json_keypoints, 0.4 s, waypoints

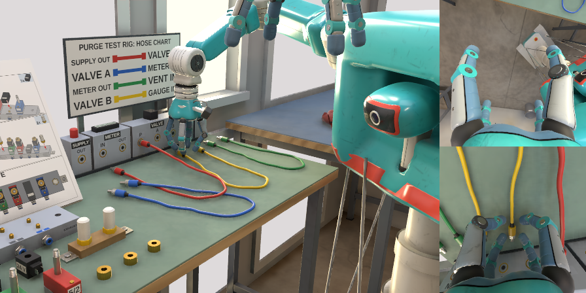R 353 -480 32, 1 0 -100, 90 -43 1, 34, tips 0 -24 123, 24 0 123, 0 24 123, -24 0 123. L 392 148 357, 0 0 -100, 0 -100 0, 126, tips 0 73 123, 73 0 123, 0 -73 123, -73 0 123. Base. Camera 624 591 392, -31 -90 -31, -95 31 3
{"right": {"points": [352.1, -480.7, 152.5, 328.5, -468.7, 32.3, 377.6, -492.1, 32.6], "thumb": [0.0, -23.9, 123.2], "index": [23.8, 0.0, 123.3], "middle": [0.0, 23.8, 123.5], "ring": [-24.0, 0.0, 123.2]}, "left": {"points": [391.9, 148.4, 476.7, 391.7, 75.3, 356.7, 391.7, 221.4, 356.6], "thumb": [0.0, 72.7, 123.1], "index": [72.8, 0.0, 123.1], "middle": [0.0, -72.8, 123.1], "ring": [-72.8, 0.0, 123.1]}, "base": [0.0, 0.0, 0.000]}

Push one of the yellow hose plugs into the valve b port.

{"right": {"points": [350.6, -478.7, 150.1, 327.1, -466.5, 29.9, 375.9, -490.2, 30.2], "thumb": [0.0, -24.0, 123.2], "index": [23.9, 0.0, 123.3], "middle": [0.0, 23.9, 123.5], "ring": [-24.1, 0.0, 123.1]}, "left": {"points": [391.7, 148.4, 476.8, 391.6, 75.3, 356.9, 391.6, 221.4, 356.8]}}
